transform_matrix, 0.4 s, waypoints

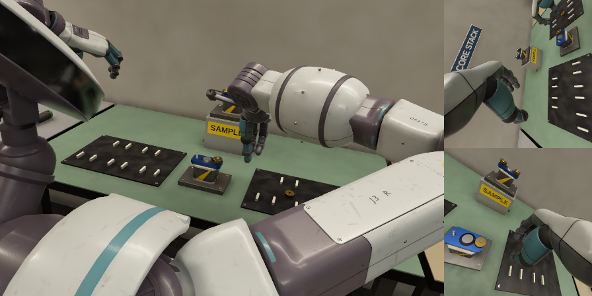R 746 -166 989, 2 -3 -100, 100 -9 3, 34, tips 21 30 153, 33 85 155, 9 85 155. L 685 297 1144, 50 27 -82, -65 75 -15, 68, tips 22 -14 154, 30 -102 155, 6 -102 155. Base. Camera -98 -341 1412, 86 27 -44, 34 -94 9
right matrix: 0.086 0.996 0.024 0.746 0.996 -0.085 -0.034 -0.166 -0.031 0.027 -0.999 0.989; gripper: 0.034; thumb: 0.021 0.030 0.153; index: 0.033 0.085 0.155; middle: 0.009 0.085 0.155
left matrix: -0.573 -0.649 0.500 0.685 -0.608 0.746 0.272 0.297 -0.550 -0.149 -0.822 1.144; gripper: 0.068; thumb: 0.022 -0.014 0.154; index: 0.030 -0.102 0.155; middle: 0.006 -0.102 0.155
base: 0.000 0.000 0.000

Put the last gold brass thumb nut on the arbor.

right matrix: -0.343 0.939 0.014 0.755 0.939 0.343 -0.015 -0.221 -0.019 0.008 -1.000 0.967; thumb: 0.021 0.031 0.153
left matrix: -0.573 -0.650 0.500 0.685 -0.608 0.745 0.273 0.298 -0.550 -0.148 -0.822 1.144; middle: 0.006 -0.103 0.155
